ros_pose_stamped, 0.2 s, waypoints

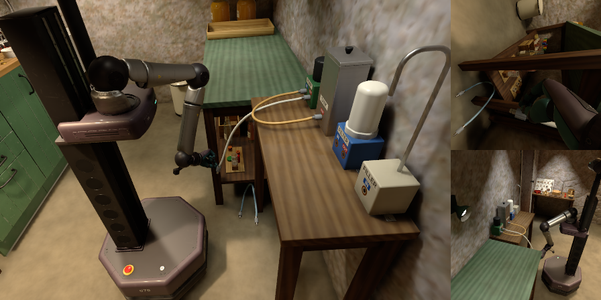R 334 196 511, 65 5 -76, -7 100 1, 0, tips 15 47 122, 23 52 125, 7 53 124, -10 40 60, -21 40 54. Base. Camera 434 -797 1402, -3 78 -62, 100 -2 -7
pose: {position: {x: 0.3335, y: 0.1959, z: 0.5114}, orientation: {x: -0.029, y: 0.937, z: 0.016, w: 0.348}}
gripper: {position: 0.0000}
thumb: {thumb_x: 0.0152, thumb_y: 0.0468, thumb_z: 0.1220}
index: {index_x: 0.0234, index_y: 0.0523, index_z: 0.1253}
middle: {middle_x: 0.0067, middle_y: 0.0528, middle_z: 0.1237}
ring: {ring_x: -0.0097, ring_y: 0.0397, ring_z: 0.0603}
little: {little_x: -0.0213, little_y: 0.0401, little_z: 0.0544}
base: {forward: 0.0000, left: 0.0000, turn_left: 0.000}

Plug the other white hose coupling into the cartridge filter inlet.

pose: {position: {x: 0.3283, y: 0.1988, z: 0.5138}, orientation: {x: 0.016, y: 0.936, z: -0.024, w: 0.351}}
gripper: {position: 0.0382}
thumb: {thumb_x: 0.0152, thumb_y: 0.0178, thumb_z: 0.1230}
index: {index_x: 0.0254, index_y: 0.0733, index_z: 0.1263}
middle: {middle_x: 0.0067, middle_y: 0.0758, middle_z: 0.1257}
ring: {ring_x: -0.0097, ring_y: 0.0397, ring_z: 0.0628}
little: {little_x: -0.0212, little_y: 0.0390, little_z: 0.0596}
base: {forward: -0.0001, left: 0.0000, turn_left: 0.000}
